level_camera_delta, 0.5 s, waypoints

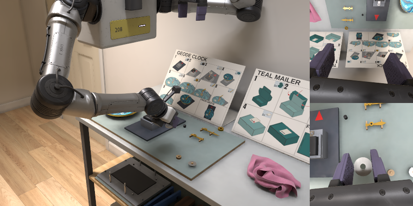R 65 539 1007, 45 71 53, 76 0 -65, 35. L 141 167 1170, -3 100 -5, -56 2 83, 94. Base. Camera 670, 0 42 91, 100 -1 0

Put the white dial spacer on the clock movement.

R433487653500501500466 L500500500 B500500500
